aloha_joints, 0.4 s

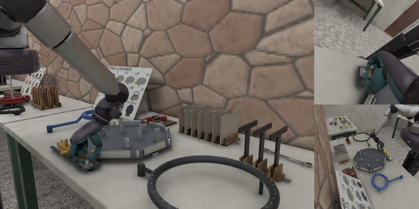R joints 77 90 44 95 98 -79 17, 255 -266 845, 0 -1 -100, -100 5 0, 3, tips 18 33 107, 19 58 109, 7 43 68, -10 41 60, -21 40 55. Torso joints 887. Base. Camera 157 -1024 1189, 41 89 -22, 91 -42 -2
[1.347, 1.567, 0.772, 1.666, 1.718, -1.385, 0.294, 0.03, 0.018, 0.033, 0.107, 0.019, 0.058, 0.109, 0.007, 0.043, 0.068, -0.010, 0.041, 0.060, -0.021, 0.040, 0.055, 0.887, 0.000, 0.000, 0.000]

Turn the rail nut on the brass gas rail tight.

[1.448, 1.612, 0.833, 1.547, 1.941, -1.379, 0.496, 0.00, 0.019, 0.046, 0.100, 0.021, 0.044, 0.101, 0.007, 0.045, 0.067, -0.010, 0.042, 0.059, -0.021, 0.040, 0.055, 0.887, 0.000, 0.000, 0.000]
